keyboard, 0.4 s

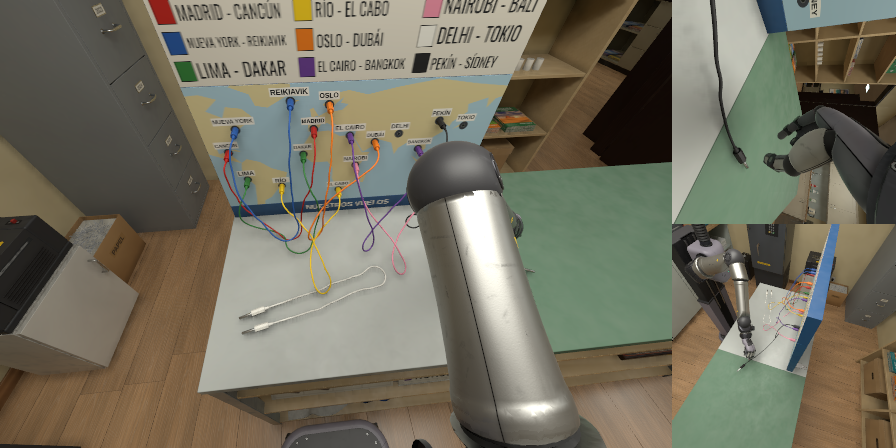R 430 520 394, 56 81 -17, 37 -6 93, 16, tips 12 20 104, 13 59 105, 5 37 63, -9 34 55. Base. Head -6 49. Camera 609, 0 75 66, 100 0 0

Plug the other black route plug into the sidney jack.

> d6 f24 s5 k3 q3 l4 x1
